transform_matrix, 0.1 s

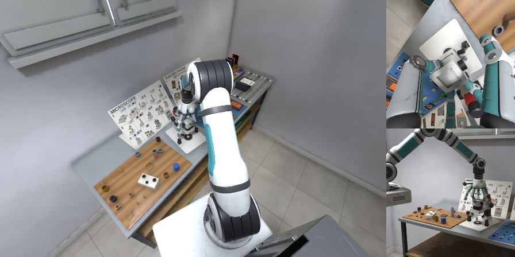R 639 -152 189, 0 2 -100, 98 22 0, 56, tips 0 -38 146, 89 -29 145, 20 29 146, -20 29 146, -100 -33 140. Base. Camera 12 148 904, 58 -31 -75, -48 -88 0
matrix: -0.216 0.976 -0.005 0.639 0.976 0.216 0.016 -0.152 0.017 -0.001 -1.000 0.189; gripper: 0.056; thumb: 0.000 -0.038 0.146; index: 0.089 -0.029 0.145; middle: 0.020 0.029 0.146; ring: -0.020 0.029 0.146; little: -0.100 -0.033 0.140
base: 0.000 0.000 0.000

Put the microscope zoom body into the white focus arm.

matrix: -0.216 0.976 -0.009 0.639 0.976 0.216 0.018 -0.152 0.019 -0.005 -1.000 0.184; gripper: 0.042; thumb: 0.000 -0.005 0.129; middle: 0.026 0.002 0.137; ring: -0.026 0.003 0.137; little: -0.100 -0.032 0.140
